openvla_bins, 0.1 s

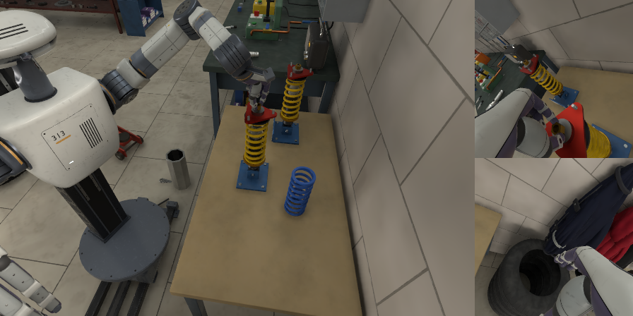R -273 156 327, 0 69 73, 86 38 -35, 96, tips 15 -12 123, 21 106 124, 4 106 125, -13 107 122, -28 104 102. L 66 -170 828, 0 68 73, -65 55 -52, 5, tips 15 -32 124, 15 -61 126, 6 -44 72, -10 -40 64, -21 -39 58. Base. Camera 840, 0 -69 -73

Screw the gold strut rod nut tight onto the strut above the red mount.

128 128 128 128 128 128 255 128 128 128 128 128 128 128 128 128 128 128 128 128 128 128 128 128 128 127 157 159 0 128 128 128 128 128 128 128 128 127 128 128 127 128 128 127 128 128 128
